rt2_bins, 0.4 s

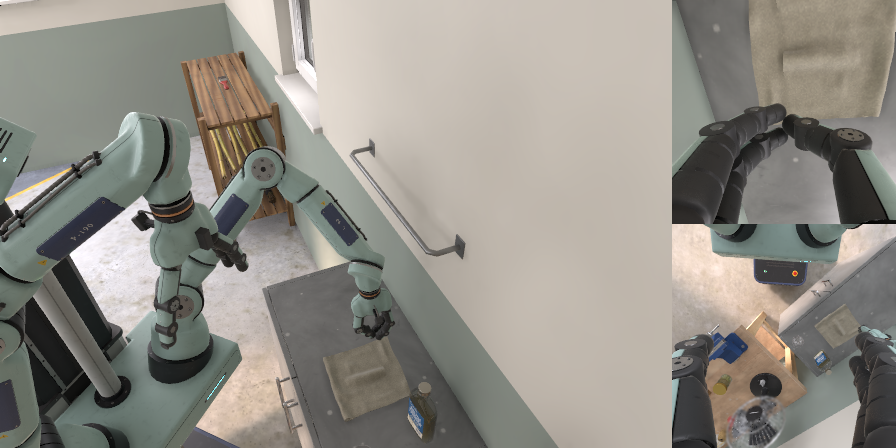R 366 46 1455, 0 0 -100, 0 100 0, 152, tips 0 -92 177, 15 90 178, -15 90 178. L 504 479 908, 6 5 -100, -75 -66 -7, 0, tips 0 10 177, 15 -7 178, -15 -6 178. Camera 818 -329 2023, -36 69 -63, 91 42 -6

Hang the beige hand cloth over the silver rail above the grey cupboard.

0 128 128 128 128 128 128 0 128 128 128 128 128 128 128 128 128 136 135 105 122 134 126 193 128 144 128 128 111 128 128 110 128
